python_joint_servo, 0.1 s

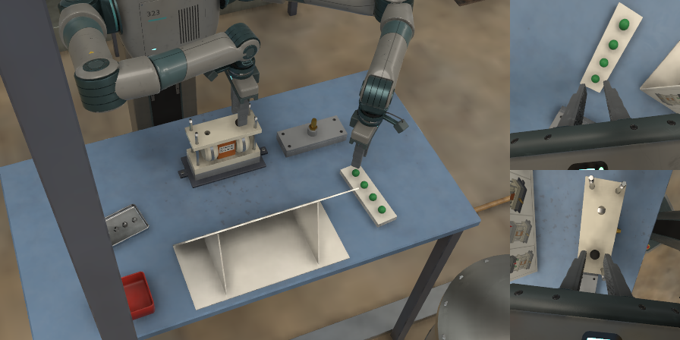R joints 110 9 -89 108 -70 88 10, 459 65 1071, 0 0 -100, -100 3 0, 35. L joints 100 50 -98 93 96 -89 -99, 640 347 973, 0 0 -100, 63 -78 0, 35. Torso joints 671. Base. Camera 1532 -394 2420, -53 26 -81, 39 92 3
right.servo_j([1.922, 0.155, -1.557, 1.878, -1.224, 1.533, 0.177])
right.gripper.move(0.035)
left.servo_j([1.752, 0.879, -1.716, 1.629, 1.683, -1.554, -1.722])
left.gripper.move(0.035)
torso.move(0.671)
base.move(0.000, 0.000, 0.000)

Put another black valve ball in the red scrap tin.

right.servo_j([1.893, 0.153, -1.580, 1.898, -1.260, 1.510, 0.192])
left.servo_j([1.752, 0.880, -1.716, 1.630, 1.683, -1.554, -1.721])
